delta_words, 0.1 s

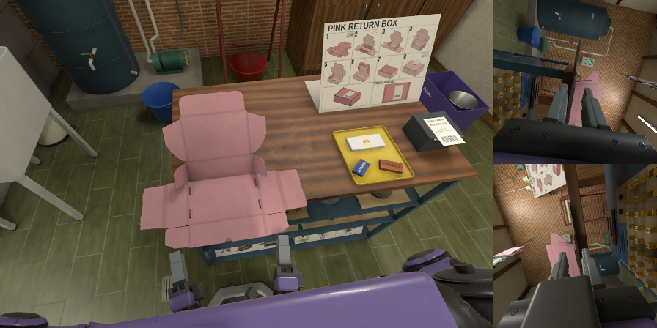R 100 666 173, 2 0 100, 0 100 0, 26. L -185 667 129, -33 0 95, 0 -100 0, 26. Base. Head -9 57. Camera 1489, 0 84 54, 100 0 0

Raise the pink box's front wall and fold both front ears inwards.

R right 0 tipaway 0 L right 0 tipaway 0
